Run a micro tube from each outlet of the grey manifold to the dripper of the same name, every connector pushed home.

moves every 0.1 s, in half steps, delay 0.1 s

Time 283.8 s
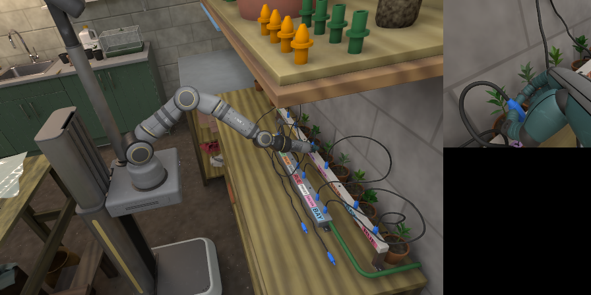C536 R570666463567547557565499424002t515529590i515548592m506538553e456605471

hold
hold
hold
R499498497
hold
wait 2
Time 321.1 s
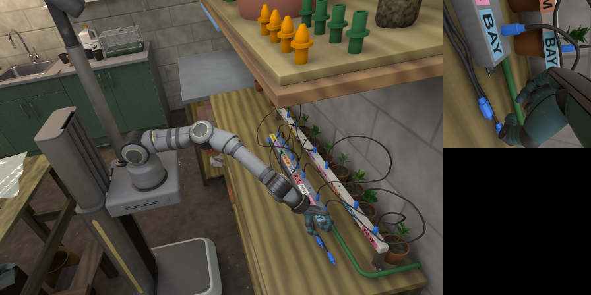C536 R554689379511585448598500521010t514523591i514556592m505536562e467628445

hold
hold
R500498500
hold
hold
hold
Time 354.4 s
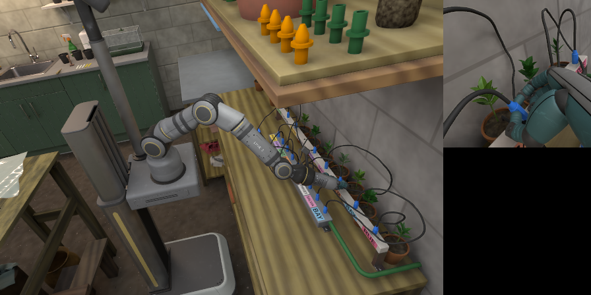C536 R581672417575550543552496415001t511529589i516548592m506537553e475603445

R500520500
hold
hold
hold
R498502499e500500507
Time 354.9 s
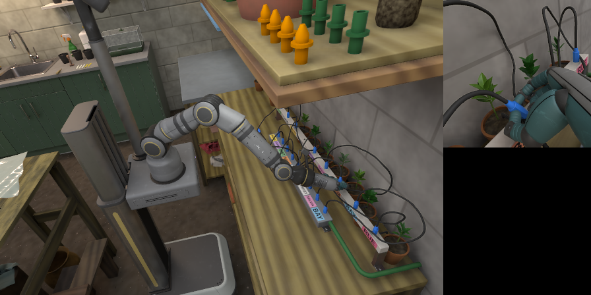C536 R581673417575550543552495415001t512529589i516548592m506537553e476604445

R500490500500500500500
R502488501t505516492
R502488501
hold
hold
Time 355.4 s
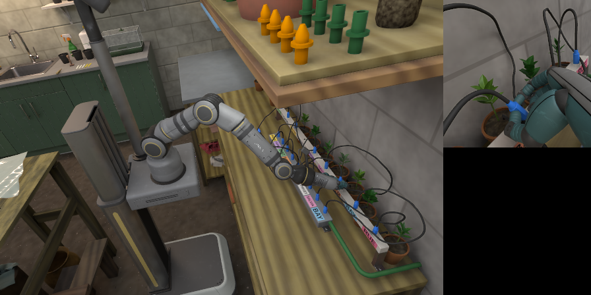C536 R581672417575550543552495415001t512529589i516548592m506537553e476603446

hold
hold
R502498501512506500500
R503496502522510502500
R506494501531514503500t506517491
R506492501536516503500
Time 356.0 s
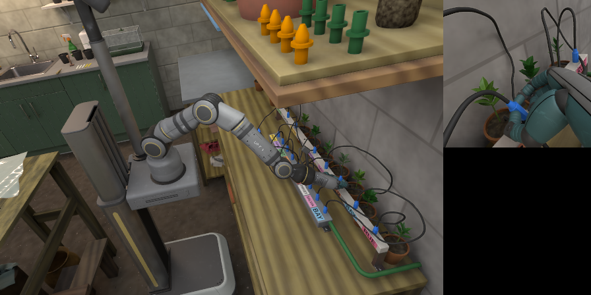C536 R581671418576548544550499414001t512529589i516548592m506537553e475603445

R506490501537516501500
R505490503534514502500
R503492502525510501500
R503496502
hold
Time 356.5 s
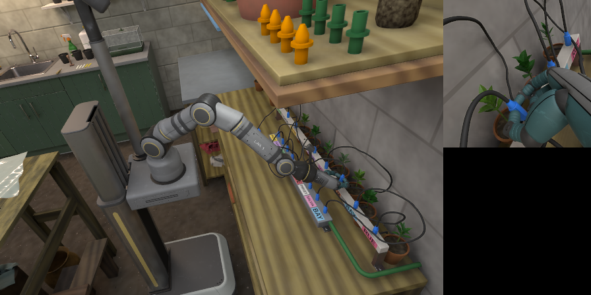C536 R582669418580538546542520411001t513529589i516548592m506537553e474602442

hold
hold
R500504500495498497500
R500508500491496495500
R500512500491496495500
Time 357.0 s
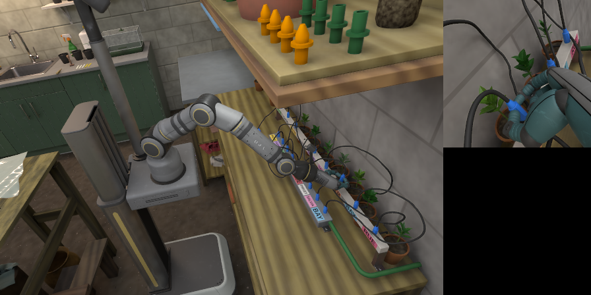C536 R583669418580537546541522411001t513529589i516548592m506537553e474602442

R498514499t506517492i504482485
R498516499
R498516499
R497512498
R495508497
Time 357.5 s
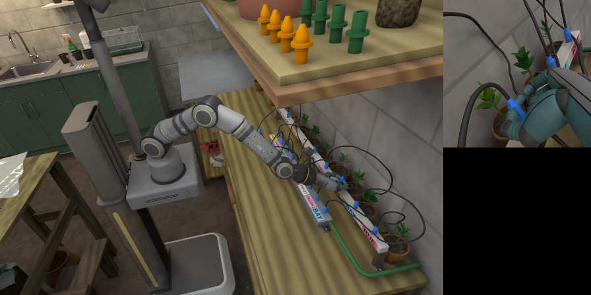C536 R582672418580537546543517411002t516528590i516548591m506537553e475604442

R492508498
R494508499
R497510498t499519488i504482488
R498512499
hold
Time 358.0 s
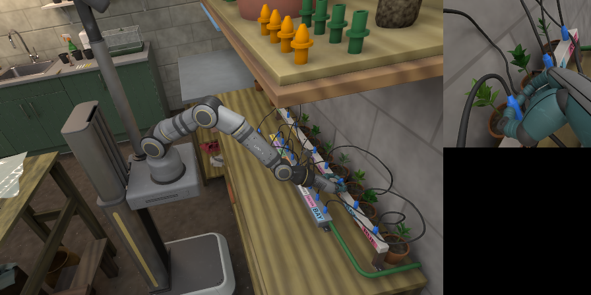C536 R581673418581537546543517411001t520528590i516547591m506537553e475604442

R500512500
hold
hold
hold
R500498500
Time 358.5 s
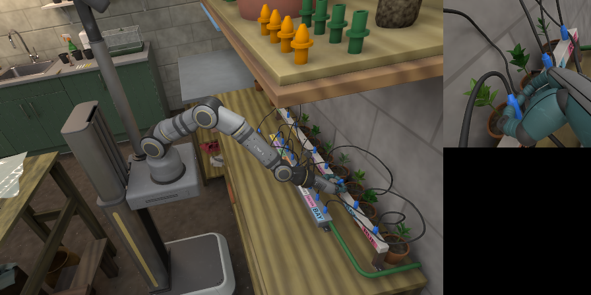C536 R581674417581537546543517411001t521529590i516547591m506537553e476604442

R500488500
R500486500
R500488500501500498500
Rt498520488i504481487
hold
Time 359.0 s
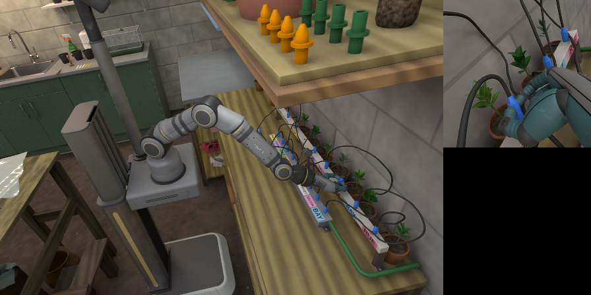C536 R581672418580537546543517411001t519529590i515548592m506537553e475603442

hold
hold
R502498501490496496500
R502496501479492492500
R504494500472488488500i504480485e512510522
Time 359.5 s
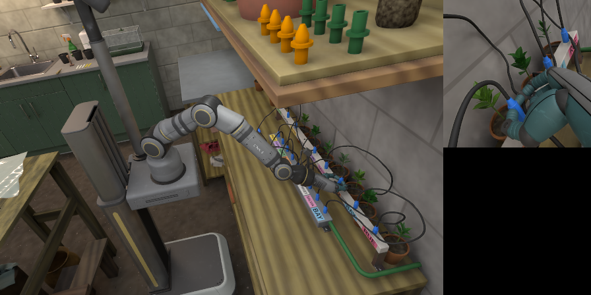C536 R581672418581537546543516411001t515529590i516548592m506537553e475603442

R503494502469486486500
R504492500467486485500
R503494502469486486500
R502496501477490491500
hold
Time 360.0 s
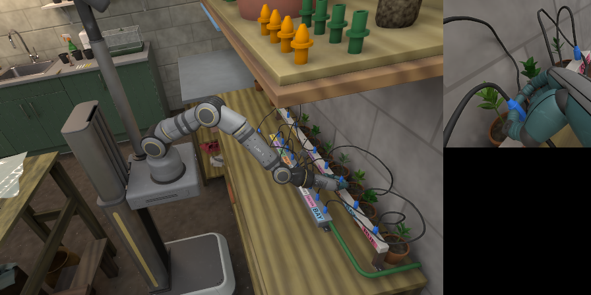C536 R582671418580539546552494415001t514529590i516548592m506537553e477606445

R500498500
R500498500498500499500
hold
hold
R500500500509504505500t505520488
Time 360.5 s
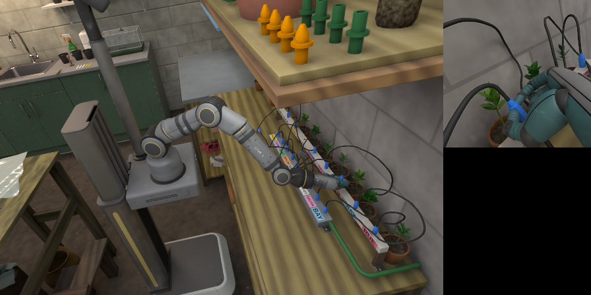C536 R582670418580540545553488416001t514529590i516548592m506537553e478606446

R502498501519510512500
R502496501526514516500
R502496501527514517500
R502502501520510513500
R502508501
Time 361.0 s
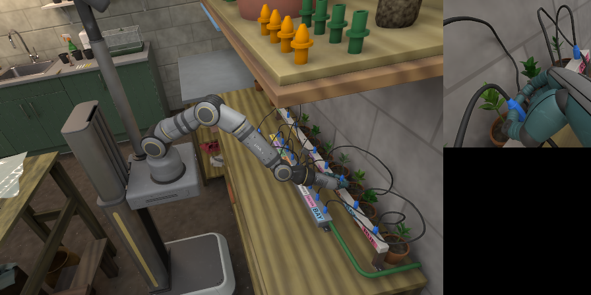C536 R582670418580540545549501413001t515529590i516548592m506537553e476604445

R500512500
R500514500
R497512498
R495510497
R493510496
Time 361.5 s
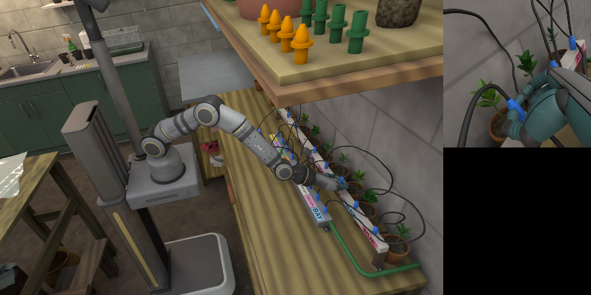C536 R582672418579540545547507412001t515529590i516548592m506537553e476604444

R493510496
R495512497
R496516500
hold
R497514501
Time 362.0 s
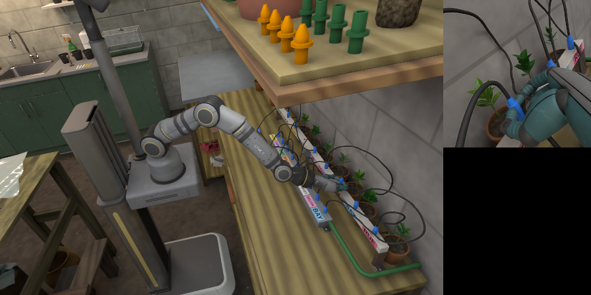C536 R582673417580540545547507412001t517529590i516548592m506537553e476605444

Rt501520488
hold
hold
R497506501t501518490i503482487
R497504501t499509496i501491494m500500504
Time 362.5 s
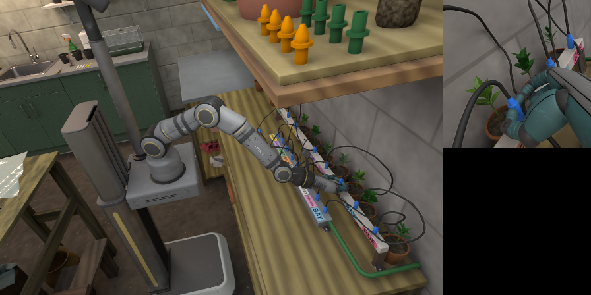C536 R581673417580540545547507412001t516529590i516548592m506537553e477605444

R497502501t498498500i499504498m500499508
R497500501499500502500t499493502i499508499m500500507
R495498497492498502500t499492502i499509500m500500503
R494494494483498501500t499493500i499507500m500500502
R494494494483498501500t500498499i500502500m500500502
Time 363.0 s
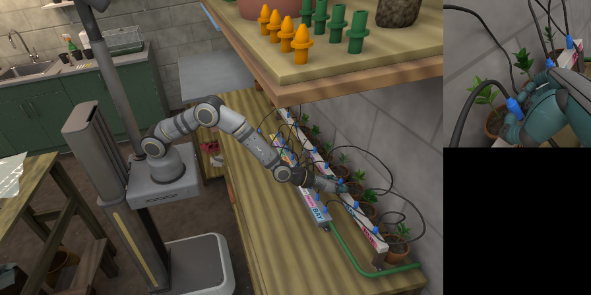C536 R581673417579542545547505412011t515523592i514557592m506537560e476604444

R496496495t500500499
hold
Ri500499500
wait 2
R503486502483498504500t500505500i500495500
R508474502472496507500
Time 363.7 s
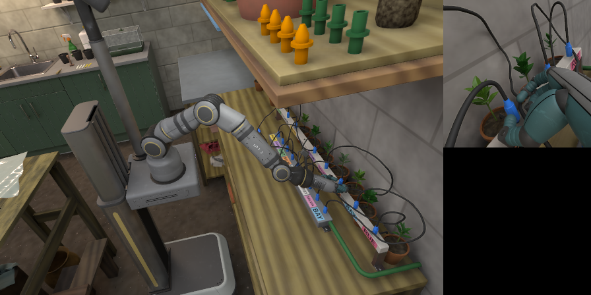C536 R580673417579545542547500412012t514522591i514557591m506537562e476604446

R509472505474496505500i500495500
R507478504i500495500
R505490503492498502500t500497500i501495500
Ri501495500
Ri501495500
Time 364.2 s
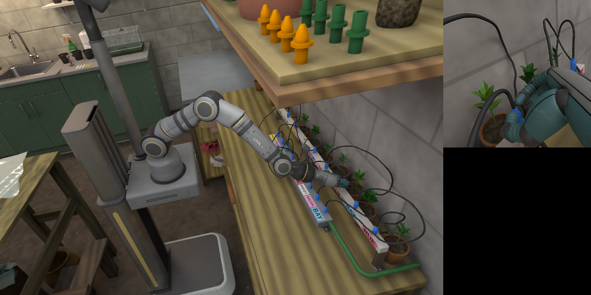C536 R581669417576553537549490414004t514526591i515549592m506537562e476602449

R500500500500500500500i500495500
Ri500495500
Ri500495499
R500504500i501495499
R500510500t500502499i500499499
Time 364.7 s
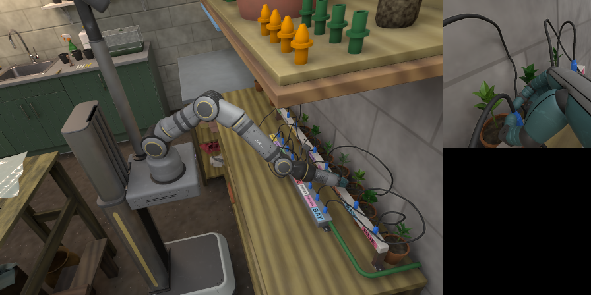C536 R582669417576553537550490414004t514523591i516542592m506537562e476602449

R500516500t501506498i501497497m500500499
R499520502t501509497i501495496m500500497
R499524502t500508497i501493496
R500528500t499508497i501492495m500500497
R500530500t499508497i501491494m500500497
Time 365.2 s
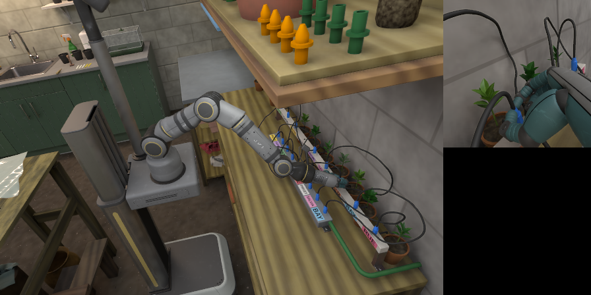C536 R581670417576552537550489414000t516527589i517542591m506537560e477603449

R500530500
R500530500m500500497
hold
hold
Rm500500498
